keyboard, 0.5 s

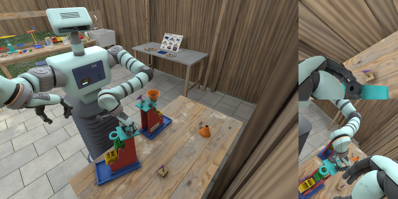R -305 306 332, -8 100 4, 75 3 66, 34, tips 13 16 104, 20 63 105, 6 62 105. L -122 552 478, 0 100 -1, -94 0 35, 22, tips 13 -21 105, 20 -55 106, 5 -56 105. Base. Camera 867, -2 59 81, 100 3 0

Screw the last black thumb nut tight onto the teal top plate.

L> d1 f8 e11 x15
